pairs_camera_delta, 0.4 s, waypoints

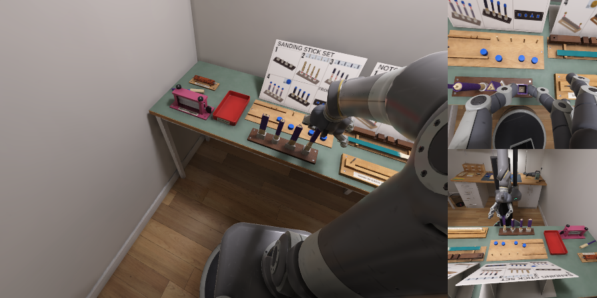R 364 -78 713, 25 16 95, 89 34 -29, 13, tips 0 -20 176, 30 94 176, 0 17 178, -30 95 176. Base. Camera 715, 0 -58 -82

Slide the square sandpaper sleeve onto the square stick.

position x=-1 y=+16 z=+24 rotation rx=+0.1 ry=+0.0 rz=-0.1 grip=-13 thumb thumb_x=+0 thumb_y=+8 thumb_z=-3 index index_x=+0 index_y=+0 index_z=+0 middle middle_x=+0 middle_y=-12 middle_z=-5 ring ring_x=+0 ring_y=+0 ring_z=+0 | base forward=+0 left=+0 turn_left=+0.0
